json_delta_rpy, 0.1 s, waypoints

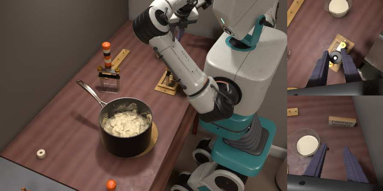R 432 -362 212, 55 -10 -83, -18 -98 0, 40. L 364 -98 241, 24 -21 -95, -66 -75 0, 28. Base. Camera -90 881 941, 38 -61 -69, -85 -53 0

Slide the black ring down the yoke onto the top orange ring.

{"right": {"position": {"x": 1.1, "y": -0.3, "z": 0.2}, "rotation": {"roll": 0.2, "pitch": 0.2, "yaw": -0.1}}, "left": {"position": {"x": 0.1, "y": 0.0, "z": -18.7}, "rotation": {"roll": 0.1, "pitch": 0.4, "yaw": -0.2}, "grip": 0.32}, "base": {"forward": 0.0, "left": -0.1, "turn_left": -0.1}}
